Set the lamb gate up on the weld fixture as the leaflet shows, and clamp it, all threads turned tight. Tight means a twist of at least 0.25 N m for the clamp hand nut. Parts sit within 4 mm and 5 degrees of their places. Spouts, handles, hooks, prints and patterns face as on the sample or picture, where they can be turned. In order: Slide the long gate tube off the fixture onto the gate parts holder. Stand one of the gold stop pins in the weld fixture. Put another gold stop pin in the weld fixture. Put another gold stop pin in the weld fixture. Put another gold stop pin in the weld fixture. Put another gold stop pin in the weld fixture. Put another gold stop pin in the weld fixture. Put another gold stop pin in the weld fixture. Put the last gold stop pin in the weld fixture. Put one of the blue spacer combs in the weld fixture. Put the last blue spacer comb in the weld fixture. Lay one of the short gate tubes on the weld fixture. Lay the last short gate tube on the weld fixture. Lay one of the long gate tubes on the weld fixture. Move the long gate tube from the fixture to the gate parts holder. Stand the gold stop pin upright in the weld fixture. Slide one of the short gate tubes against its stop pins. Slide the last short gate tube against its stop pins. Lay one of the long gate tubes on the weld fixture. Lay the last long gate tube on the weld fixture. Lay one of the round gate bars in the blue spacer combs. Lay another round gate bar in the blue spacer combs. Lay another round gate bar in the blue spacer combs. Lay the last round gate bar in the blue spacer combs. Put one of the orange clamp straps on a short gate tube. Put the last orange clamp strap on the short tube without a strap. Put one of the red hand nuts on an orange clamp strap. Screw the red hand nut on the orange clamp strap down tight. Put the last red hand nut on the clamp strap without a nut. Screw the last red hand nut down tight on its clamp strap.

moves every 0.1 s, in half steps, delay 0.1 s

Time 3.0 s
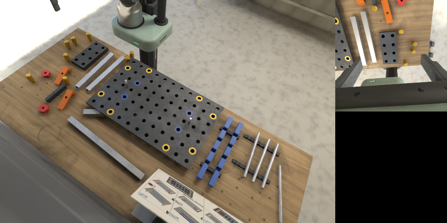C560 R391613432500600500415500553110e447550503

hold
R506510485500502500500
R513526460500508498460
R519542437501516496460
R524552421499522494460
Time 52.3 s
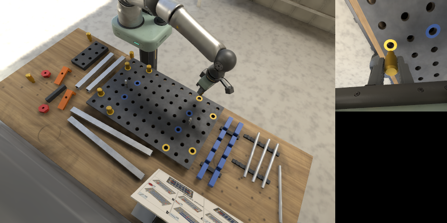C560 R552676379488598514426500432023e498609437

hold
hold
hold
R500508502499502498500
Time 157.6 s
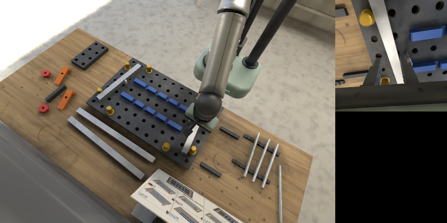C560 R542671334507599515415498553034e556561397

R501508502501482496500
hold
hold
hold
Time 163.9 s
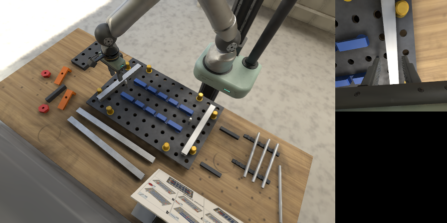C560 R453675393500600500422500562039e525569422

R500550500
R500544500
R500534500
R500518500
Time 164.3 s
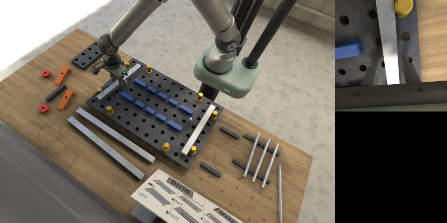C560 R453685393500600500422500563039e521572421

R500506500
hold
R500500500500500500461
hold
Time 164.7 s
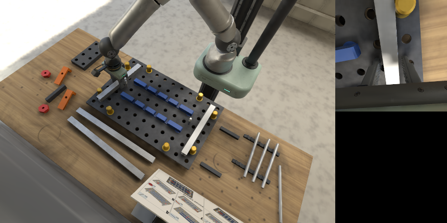C560 R453686393500600500422500563039e520573420

hold
hold
hold
R498498501500496500500
R495498503500492500500
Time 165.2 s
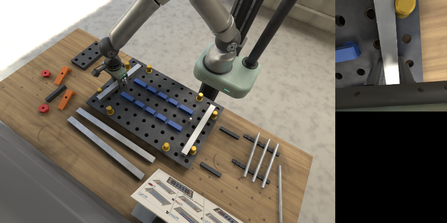C560 R453686394500600500421500562025e520573421

R493498503500490500500
R491498502500490500500
R493498503500490500500
R495500503500492500500
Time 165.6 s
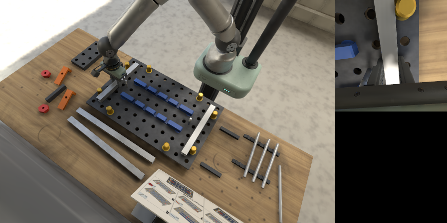C560 R452686394500600500417500556025e519574422

hold
R498500501
hold
hold
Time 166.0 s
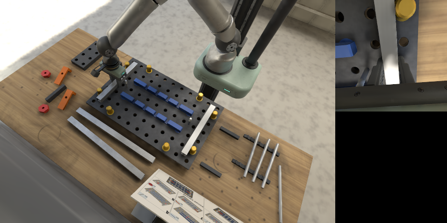C560 R451686394500600500416500554025e519574422

R500500500500500500510
hold
hold
hold
R500496500
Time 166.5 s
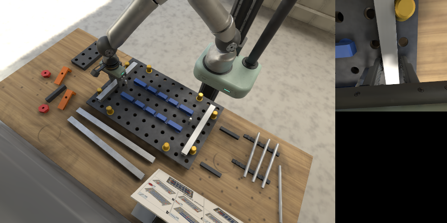C560 R451686394500600500416500554035e519574422

R500472500
R500448500
R503442497500502500500
R502452492500508500504
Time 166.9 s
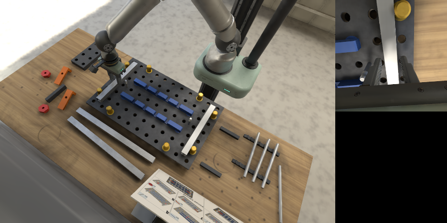C560 R451677394500600500416500555035e523570423

R501464478500520500500
R502476464500528498500
R503488453500532498500
R503498449500536500500
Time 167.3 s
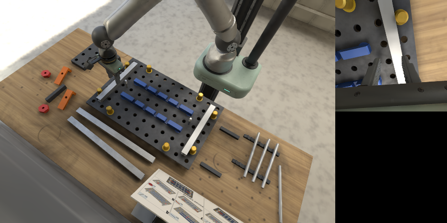C560 R452672387500600500428500570039e525570419

R504502448500536500500
R504504446500536500500
R504504448500536500500
R504502448500536500500
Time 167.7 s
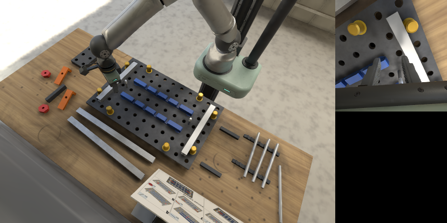C560 R453672375500600500451500587039e525572411

R504504448500536500500
R502506445500536500500
R504504448500536500500
R504504448500536500500
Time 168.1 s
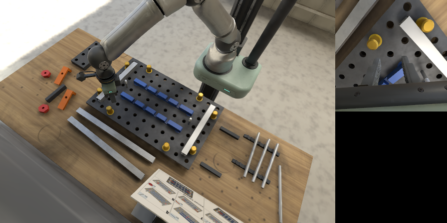C560 R453673363500600500477500597039e524575403

R504502448500536500500
R504504448500534500500
R504504448500534502500
R504504448500536502500
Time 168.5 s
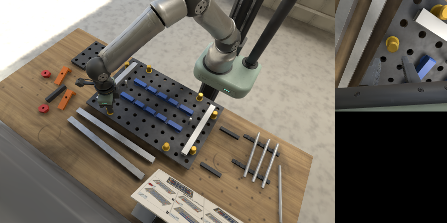C560 R454674352500600500504500600039e525579395

R504502448500536500500
R504504448498536500500
R502504447498536500500
R503504449500536500500
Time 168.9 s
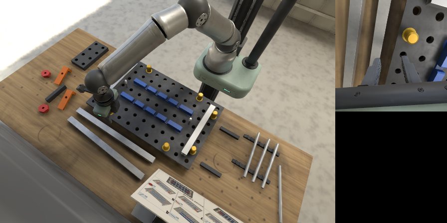C560 R455675340500600500532500595039e525584388

R503512453500534500500
R503520460500530500500
R502528476500522500500
R500532490500512500500
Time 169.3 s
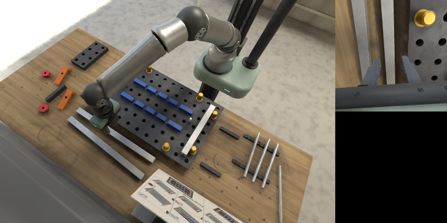C560 R456679332500600500552499585039e525590382

R498520500
R500506500
hold
hold
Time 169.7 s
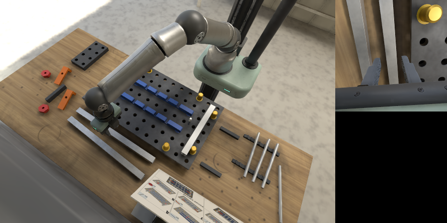C560 R456681331500600500554500584039e524591381

R500522500
R500544500498500501500
R498552500
R500548500
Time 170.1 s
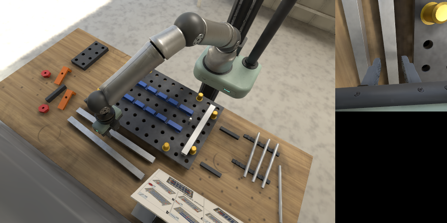C560 R455689331500600499554501584039e523594380

R500542500
R500536500
R498520500e491508502
hold
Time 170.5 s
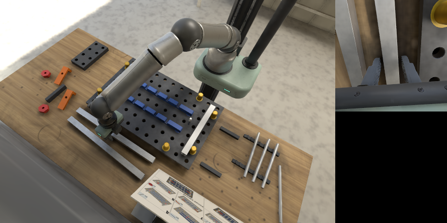C560 R455696331500600499554501584039e521597379

hold
R502500500500500500461
hold
hold
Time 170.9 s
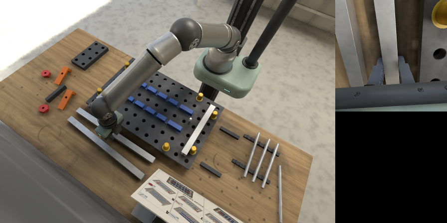C560 R455696331500600499554501584025e521597379

hold
R500494500
R500468500
R504436501
R517414506
R534408512
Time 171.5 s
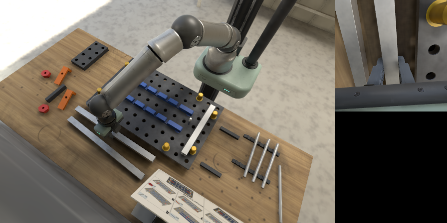C560 R456688332500600499554501584025e524590382

R559420522
R581442531
R595466534
R595484534
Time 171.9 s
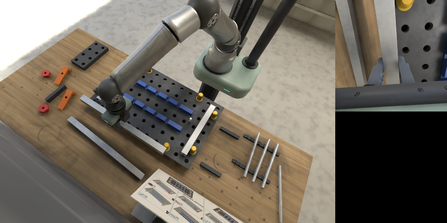C560 R471673337499600499554501584025e538574389

R572506525
R543520516
R519516508502500499500
R506502501
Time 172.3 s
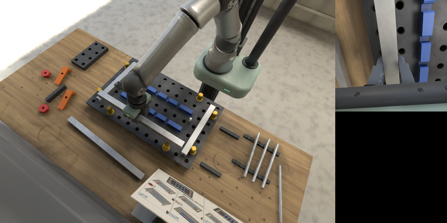C560 R484675342500600499554501584025e544569391

hold
R500498500
hold
R500510500
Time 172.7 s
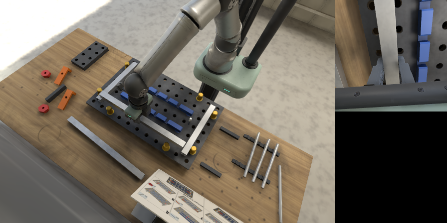C560 R485676342500600500554500584025e544569391

R498520500500500502500
R498520500501500502500
R500510500501500502500
hold
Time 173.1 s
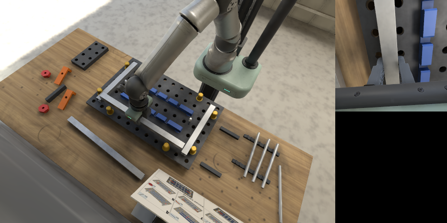C560 R484680342499600501554500584025e543570389

hold
hold
R498506500
R498514500
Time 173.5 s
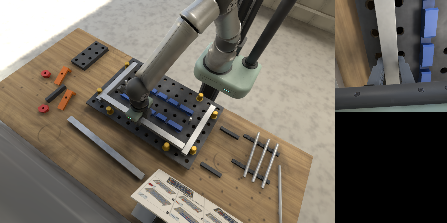C560 R484681342498600501554500584025e543571389

R498516500500500498500
R500514500
R500514498
R500512498498500500500
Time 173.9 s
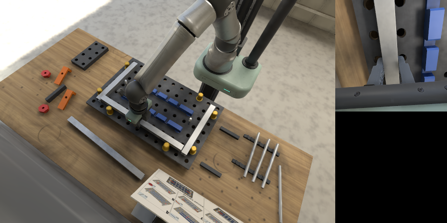C560 R484685342499600501554500584025e541573387

R499508498
R496504499
R499500498
hold
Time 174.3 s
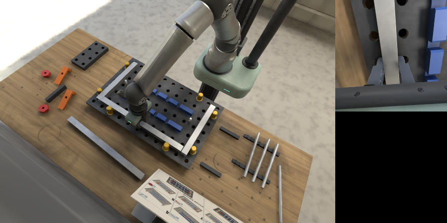C560 R484686341500600500554500584025e540573387

hold
R500502500500500500510
R500502500500500500507
hold
hold
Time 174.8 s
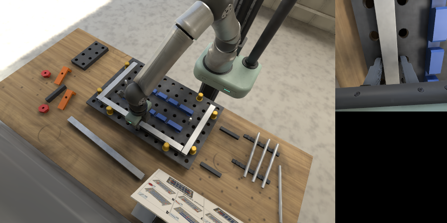C560 R484687341500600500554500584032e540573387

R500496500
R500472500
R496450499
R478446489499500498500
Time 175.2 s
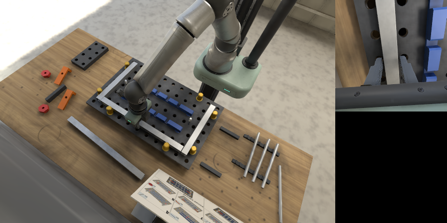C560 R483681341500600500554500584032e541571389

R456460476497502495507
R433480462496504493500
R416494454494504490500
R409502450494504490500
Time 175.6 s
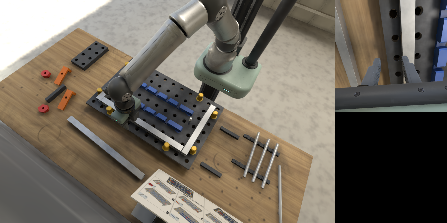C560 R469675333505600497556500583039e532580386

R409504448494502492500
R417504452493502494500
R426506458493504494500
R441514464493504494500
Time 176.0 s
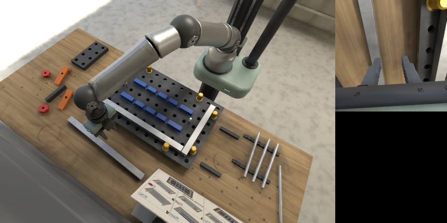C560 R451676323511599492558500582039e516602380

R457530472495502495500
R475530482
R490514491498500500500
R499502498
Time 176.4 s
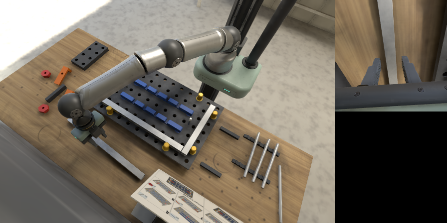C560 R445681319514599490558500581039e510618379

hold
hold
R503520495498500501500
R506542493
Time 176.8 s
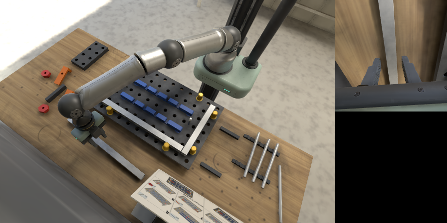C560 R445683318513598489558501581039e510617379

R508550494498502500500
R508548494
R505542495500500500500
R505534495
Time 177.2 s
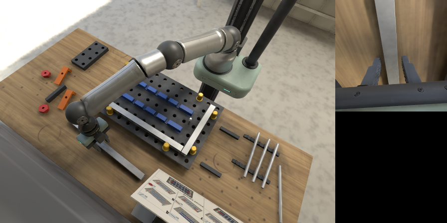C560 R447693317514598488559501581039e510619378

R503520497
hold
hold
R500498500500500500461
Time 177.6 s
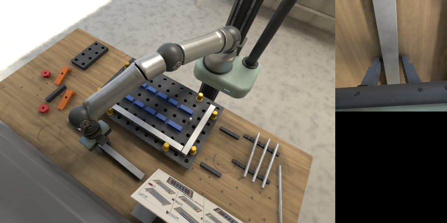C560 R447696317513598488559502581039e510620377

hold
hold
R500500500
R500496500
R500470500
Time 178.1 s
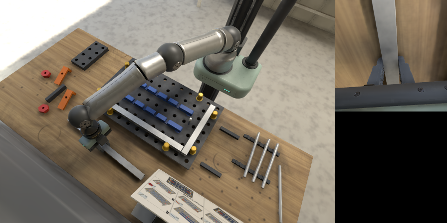C560 R447696317514598489559501581025e510620377

R500436500
R503406505
R510394511
R524404528
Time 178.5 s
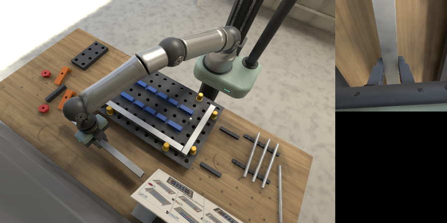C560 R448678318513598488559502581025e512611379

R541424544500498500500
R557446563
R569466574502498500500
R574482581
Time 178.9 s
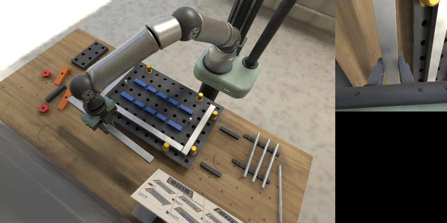C560 R460667331513599489558502582025e524585388

R574492581500498498500
R574496581500498498500e550430559
R574496581
R574496579500498498500
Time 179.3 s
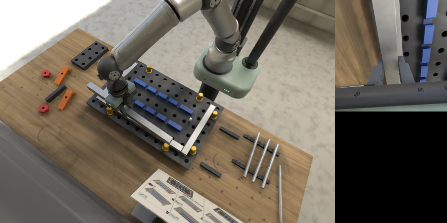C560 R477666348513599489557502582025e537568400

R574498579
R574498581
R574496581502498500500
R574496581
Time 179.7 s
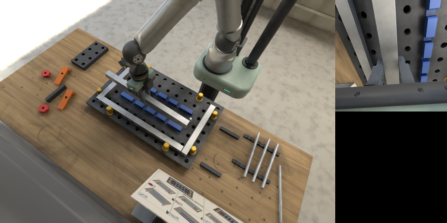C560 R493666366513599489556501583025e550558412

R572498580500498498500
R572498580
R572498578
R566506569502498499500
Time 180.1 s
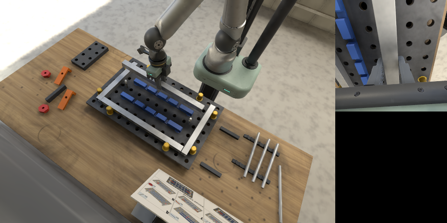C560 R510666384514598489555501584025e563552424

R552520557
R529536535
R511544515
R501530502500500500500
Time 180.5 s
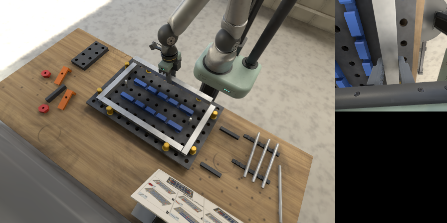C560 R517674392514598491554500584025e565551426

hold
hold
hold
R500510500
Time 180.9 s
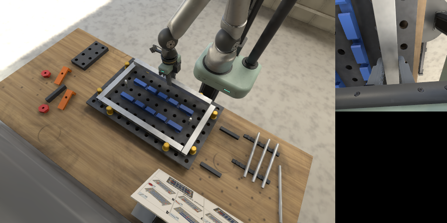C560 R517675392514599490554500584025e565551425

R500520502502500500500
R500518502
R501510502501498502500
hold
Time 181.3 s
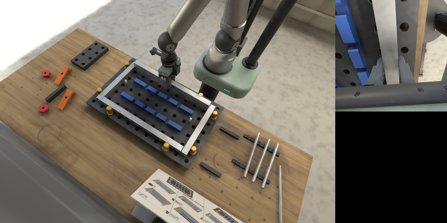C560 R517679393513599492554500584025e562552423

R500498500
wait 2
R502498500500502500500
R502502500
R502506500499500498500
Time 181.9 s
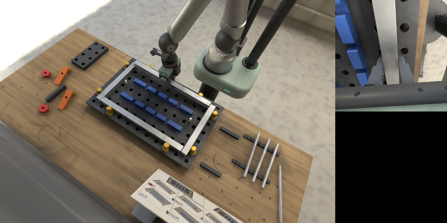C560 R518680393513599492554500584025e562552423

R502508500
R500510500
R500514500
R500514502499500498500
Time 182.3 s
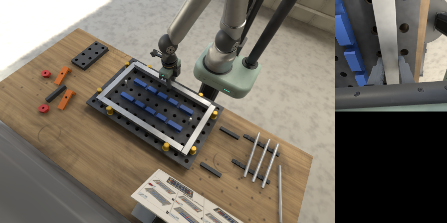C560 R518683392514599491554500584025e559553421

R501512502
R501510502
R501506502
R501500502
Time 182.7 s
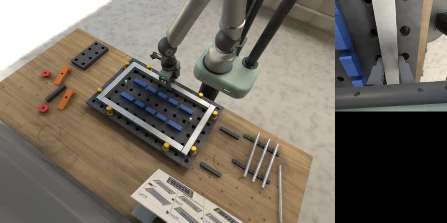C560 R518686393515598490554500584025e556554420

hold
hold
R501502502500500500510
hold
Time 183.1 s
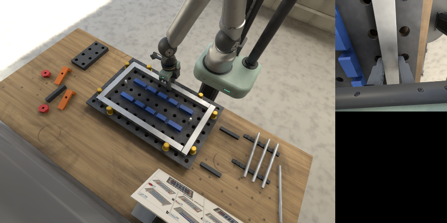C560 R518686393515598490554500584035e557554420

R500502500
hold
R500496500
R498474501
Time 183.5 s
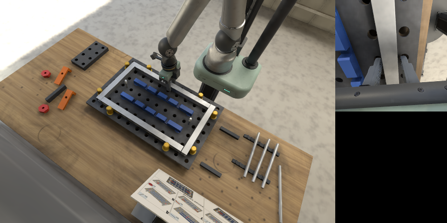C560 R518686393515598490554500584035e557554421

R498450500500498500500
R509446486500490502500
R524456467499482504491
R539474445499472504500
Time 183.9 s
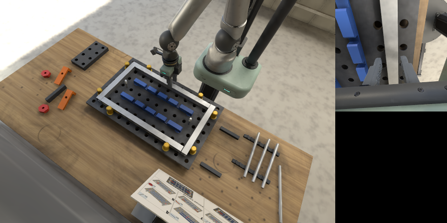C560 R520675390514599491548501588035e566551425

R553488432497466505500
R558496427497466505500
R562498428497466505500
R561498430497466505500
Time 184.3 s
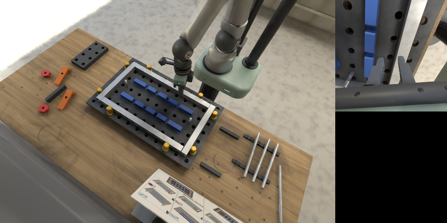C560 R533674374512599493523505597026e570551424

R563496432497466505500
R563496432497464505500
R563498432499464504500
R564498435499466504500
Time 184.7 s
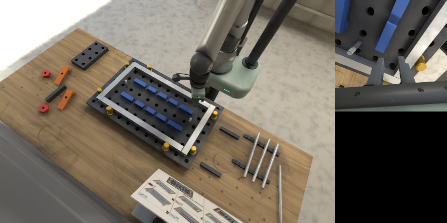C560 R547673359509599494496506600026e571551420

R566498437499466504500
R568498438499466506500
R568496438499466506500
R571496441499464504500
